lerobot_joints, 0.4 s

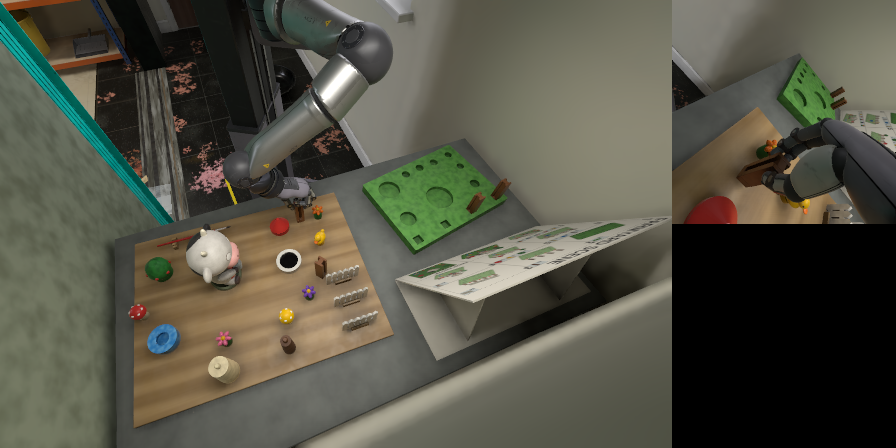R joints 102 38 -63 116 -86 93 -4, 147 -424 82, 0 0 -100, 86 50 0, 16, tips 13 26 104, 20 54 105, 5 54 105, -8 34 52. Torso joints 825. Base. Camera 309 -852 702, -8 53 -84, 99 17 1
{"j1.pos": 101.8, "j2.pos": 38.2, "j3.pos": -63.5, "j4.pos": 116.0, "j5.pos": -85.9, "j6.pos": 92.6, "j7.pos": -3.6, "grip.pos": 19, "thumb_x.pos": 12.8, "thumb_y.pos": 25.7, "thumb_z.pos": 104.4, "index_x.pos": 19.6, "index_y.pos": 53.7, "index_z.pos": 105.2, "middle_x.pos": 4.9, "middle_y.pos": 54.0, "middle_z.pos": 105.1, "ring_x.pos": -8.2, "ring_y.pos": 33.6, "ring_z.pos": 52.0, "t1.pos": 825.3, "forward.pos": 0.0, "left.pos": 0.0, "turn_left.pos": 0.0}

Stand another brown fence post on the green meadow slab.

{"j1.pos": 104.0, "j2.pos": 35.3, "j3.pos": -69.2, "j4.pos": 118.6, "j5.pos": -88.3, "j6.pos": 96.2, "j7.pos": -2.7, "grip.pos": 1, "thumb_x.pos": 13.8, "thumb_y.pos": 38.0, "thumb_z.pos": 101.0, "index_x.pos": 18.9, "index_y.pos": 47.4, "index_z.pos": 103.4, "middle_x.pos": 4.6, "middle_y.pos": 48.3, "middle_z.pos": 103.2, "ring_x.pos": -8.2, "ring_y.pos": 33.6, "ring_z.pos": 49.7, "t1.pos": 825.3, "forward.pos": 0.0, "left.pos": 0.0, "turn_left.pos": 0.0}
